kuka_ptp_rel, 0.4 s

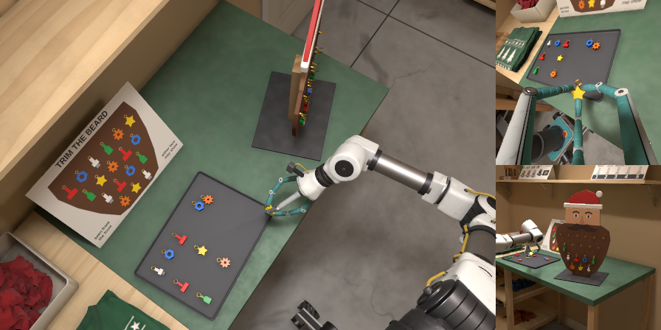R joints 4 55 -15 104 -92 62 -81, 477 -189 112, 28 62 -73, 15 -78 -61, 23, tips 0 -18 198, 14 9 199, -17 10 199. Torso joints 500. Base. Camera 195 87 1415, 31 -23 -93, -66 -75 -3

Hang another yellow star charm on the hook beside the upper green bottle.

PTP_REL {A1 -11.68, A2 4.05, A3 13.32, A4 -5.71, A5 12.16, A6 0.35, A7 -15.52}
GRIP(8.3)
